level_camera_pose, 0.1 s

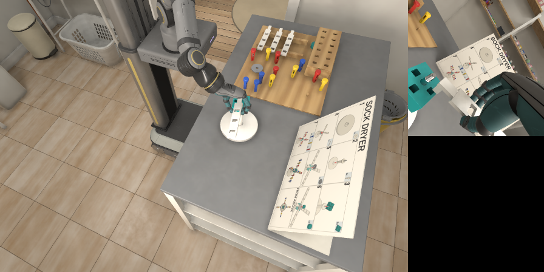R 60 656 466, 13 97 -21, 97 -17 -19, 22, tips 13 22 104, 18 56 105, 4 56 104. Base. Camera 1717, -6 87 49, 100 7 0
R515664367513597479597483481022t500500500i500500500m500500500 B500500500

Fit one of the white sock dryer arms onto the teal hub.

R515665367512597479597484481007t500509498i500496499m500497499
